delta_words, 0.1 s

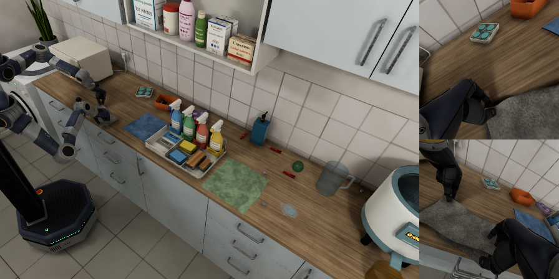R -622 1160 1321, -15 98 15, 69 -1 73, 27, tips 15 18 124, 15 75 125, 6 44 74, -10 40 66, -21 39 59. L -686 1167 1509, -4 94 -33, -55 -29 -78, 0, tips 15 -37 125, 16 -53 126, 6 -45 63, -10 -43 56, -22 -42 51. Base. Camera 1197, 5 70 72, 100 -7 0

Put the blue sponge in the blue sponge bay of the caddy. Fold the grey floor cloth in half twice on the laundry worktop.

R right 3 away 3t500500500i500500500m500500500r500500500l501500500 L right 0 open 1t501483494i503516494m500500500r500500500l501501501 B500500500
